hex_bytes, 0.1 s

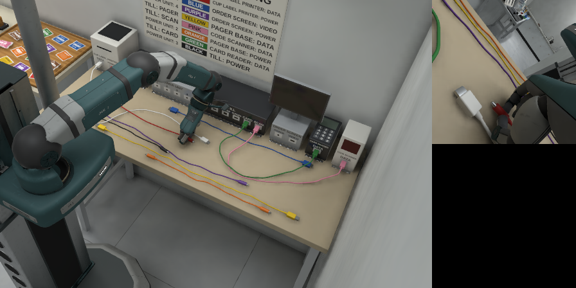R -31 1192 1097, -15 98 8, -51 -1 -86, 0, tips 18 37 105, 19 57 107, 7 44 69. Base. Camera 2039, 5 74 67, 100 -6 0

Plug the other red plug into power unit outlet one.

800800800800800800FFF800800800800800800800800800800800800
